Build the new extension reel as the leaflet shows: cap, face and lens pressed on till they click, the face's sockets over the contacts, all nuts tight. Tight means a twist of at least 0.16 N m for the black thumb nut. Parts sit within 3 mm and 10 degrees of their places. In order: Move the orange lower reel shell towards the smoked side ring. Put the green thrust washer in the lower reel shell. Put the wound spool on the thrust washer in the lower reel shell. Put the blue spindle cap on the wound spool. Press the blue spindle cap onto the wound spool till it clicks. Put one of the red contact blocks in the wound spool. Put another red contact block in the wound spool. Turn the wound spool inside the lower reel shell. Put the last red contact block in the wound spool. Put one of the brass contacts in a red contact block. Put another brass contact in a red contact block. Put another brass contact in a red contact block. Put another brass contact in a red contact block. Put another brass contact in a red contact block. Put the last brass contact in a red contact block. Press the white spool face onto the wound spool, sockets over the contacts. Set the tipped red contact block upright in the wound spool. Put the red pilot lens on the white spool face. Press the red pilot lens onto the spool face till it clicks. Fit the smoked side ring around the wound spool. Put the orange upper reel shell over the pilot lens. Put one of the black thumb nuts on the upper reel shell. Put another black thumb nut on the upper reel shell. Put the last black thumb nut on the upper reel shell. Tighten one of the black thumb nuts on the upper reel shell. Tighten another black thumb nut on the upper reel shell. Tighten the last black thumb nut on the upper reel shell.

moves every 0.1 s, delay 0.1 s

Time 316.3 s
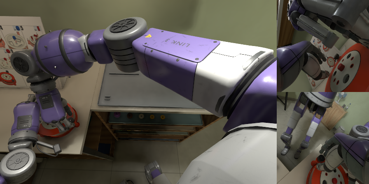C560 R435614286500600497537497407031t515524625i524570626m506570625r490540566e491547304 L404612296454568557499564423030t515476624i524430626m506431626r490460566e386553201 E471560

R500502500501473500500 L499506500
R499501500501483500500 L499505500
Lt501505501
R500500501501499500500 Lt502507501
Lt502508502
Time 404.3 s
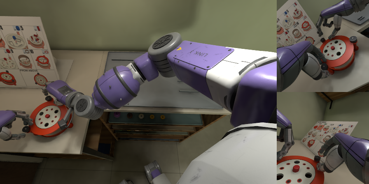C560 R412613308434574513448442563031t515524624i524570626m507570625r490540566e520563314 L397615277501600501507501400027t515474624i524432625m506432626r490460566e382530188 E471560

L499501501500467501500
L500501501500456501500
L500500501500448500500e498514530
L500499502500443500500
Rt495486502 L500500502500439501500
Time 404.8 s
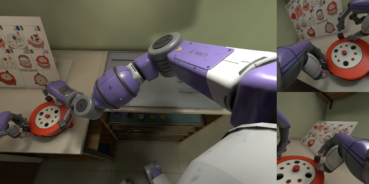C560 R412612308434574513448442563030t515525624i524570626m507570625r490540566e520562314 L396614277500600501575501434027t515474624i524432625m506432626r490460566e382536198 E471560

L500501501499438501500e506521557
L500502501499440501500
L500502501498439500500e514519550
L501503500498448500500
L501502500498472500500
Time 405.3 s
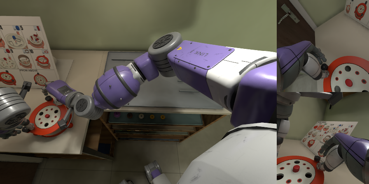C560 R412612308434574513448442563030t515525625i524570626m507570625r490540566e520562314 L396615277499600500595501531027t515474624i524432625m506432626r490460566e386547222 E471560

Rt495485500
hold
L499500501
hold
hold
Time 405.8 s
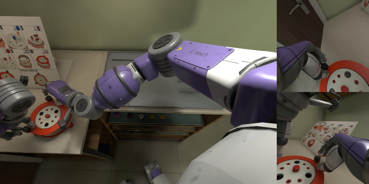C560 R412612308434574513448442563030t515525624i524570626m507570625r490540566e520562314 L397615277499600499592501538027t515474624i524432625m506432626r490460566e387548224 E471560

hold
L499500501
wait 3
Lt500495500i500505500m500506500
hold
Lt500495500i500505500m500506500
Rt495484501 Lt500499500i500501500m500502499
Lt500494498i499502499m500503498r500500499
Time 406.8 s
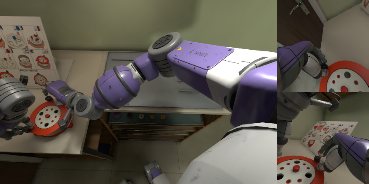C560 R412612308434574513448442563030t515525624i524570626m507570625r490540566e520563314 L396615277499600499593501538018t515470625i524438625m506437626r490460566e387547224 E471560

Lt500493498i499502499m500504498r500500497
L500501500500510500500t500495499m500503499
L500501500500532500500t500494499m500504499r500500497
Rt495484500 L500500500500550500500t500493498i500502499r500500497e487482467
L499500499500558500500t500492497i500503499m500505498
L499500499501558499500t499491497i500503499r500500497
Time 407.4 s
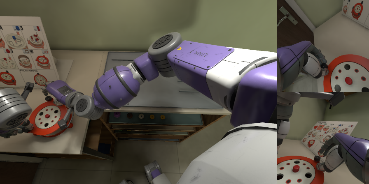C560 R412612308434574513448442563030t515525624i524570626m507570625r490540566e520563314 L397615277498600500600501490015t516468624i523439624m506438625r490460561e383542213 E471560

Rt495484501 L499500499501559499500t499489497i499504499m499506497e494480446
L499500499501559500500r500499497
Rt495485501 L499500499500557500500
L499500499500553499500t498489497r500499498e501481469
L498500500501542499500r500499499
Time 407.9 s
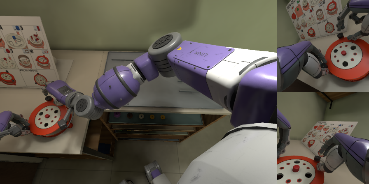C560 R412612308434574513448442563031t515524623i524570626m507570625r490540566e520563314 L397615277499600500544500410014t517468624i523439625m505438625r490459557e382533191 E471560

L498500500501534499500
L499500500501531499500t497490497r500499499
Rt495486502 L499500500501529499500e498485508
L498500501500526499500
L497500501500523500500e498492510
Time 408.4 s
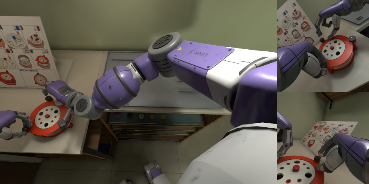C560 R412612308434574513448442563031t515524624i524570626m507570625r490540566e520562314 L397615276501600501487501401014t516467624i523439625m505437625r490457556e381526192 E471560

L497500502500522500500
L499501501500522500500e500512502
L499500501500525500500
L499501500500534500500e500518511
L500500501501544500500t498492497m501506498
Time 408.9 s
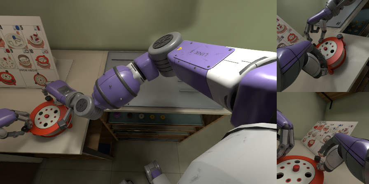C560 R412612308434574513448442563030t515525624i524570626m507570625r490540566e520562314 L396615277501600500448501415014t515467624i523439625m505437625r490457556e381530195 E471560

Rt495485501 L500500501501550499500t498490497i500504499
L500500502500556499500
Rt495484500 L500500502500559500500t499488497i500504499m500507498e505509555
L500500502500560500500t499488496
L500500503500560501500
